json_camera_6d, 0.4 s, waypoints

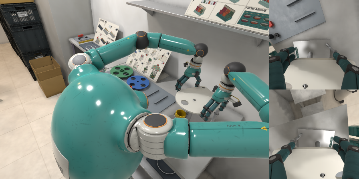R 384 112 731, -3 79 61, -89 26 -39, 104, tips 0 -61 145, 12 60 147, -12 60 147. L 310 -10 882, -5 78 63, 96 -13 23, 104, tips 0 61 145, 12 -60 147, -12 -60 147. Base. Camera 748, 4 -78 -62
{"right": {"position": [0.384, 0.112, 0.731], "rotation": [0.464, 0.552, -0.693, -0.885, 0.258, -0.387], "gripper": 0.104, "thumb": [0.000, -0.061, 0.145], "index": [0.012, 0.060, 0.147], "middle": [-0.012, 0.060, 0.147]}, "left": {"position": [0.310, -0.010, 0.882], "rotation": [-0.259, -0.616, 0.744, 0.964, -0.126, 0.232], "gripper": 0.104, "thumb": [0.000, 0.061, 0.145], "index": [0.012, -0.060, 0.147], "middle": [-0.012, -0.060, 0.147]}, "base": [0.000, 0.000, 0.000]}

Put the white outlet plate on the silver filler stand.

{"right": {"position": [0.382, 0.115, 0.739], "rotation": [0.469, 0.559, -0.684, -0.882, 0.263, -0.391], "gripper": 0.104, "thumb": [0.000, -0.063, 0.145], "index": [0.012, 0.060, 0.147], "middle": [-0.012, 0.058, 0.147]}, "left": {"position": [0.312, 0.001, 0.881], "rotation": [-0.253, -0.609, 0.752, 0.966, -0.122, 0.226], "gripper": 0.104, "thumb": [0.000, 0.062, 0.146], "index": [0.012, -0.060, 0.147], "middle": [-0.012, -0.057, 0.147]}, "base": [0.000, 0.000, 0.000]}
